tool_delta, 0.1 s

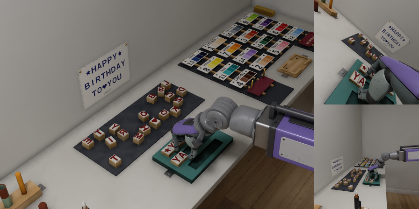R 60 897 865, 0 100 0, -76 0 65, 17, tips 16 19 122, 15 71 123, 7 33 70, -7 29 65, -16 31 57. Base. Camera 1743, -1 64 77, 100 2 0

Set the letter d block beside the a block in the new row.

R474521485500500499499t499503500i500502500m500501506r499501506l499500505
